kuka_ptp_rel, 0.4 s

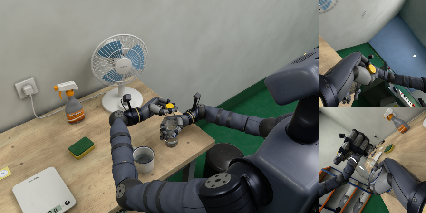R joints 33 17 -37 65 126 -67 -3, 510 22 974, -60 79 6, 80 61 -1, 9, tips 17 28 121, 21 58 122, 3 47 123, -12 52 120, -28 75 109. L joints 51 20 -46 65 130 -75 4, 521 -19 1080, -76 -64 -8, -65 76 0, 0, tips 20 -37 122, 17 -51 121, 6 -45 58, -10 -43 56, -22 -42 50. Torso joints 751. Camera -119 570 1849, 59 -47 -66, -62 -78 0

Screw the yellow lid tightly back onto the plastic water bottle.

R: PTP_REL {A1 0.63, A2 -0.30, A3 -0.17, A4 -1.07, A5 0.12, A6 -1.30, A7 -0.23}
R: GRIP(0.5)
L: PTP_REL {A1 0.41, A2 -0.44, A3 -0.06, A4 -0.96, A5 0.11, A6 -1.07, A7 -0.40}
L: SET_thumb({thumb_x -0.7, thumb_y 0.1, thumb_z 0.1})
L: SET_index({index_x 0.2, index_y -0.6, index_z 0.5})
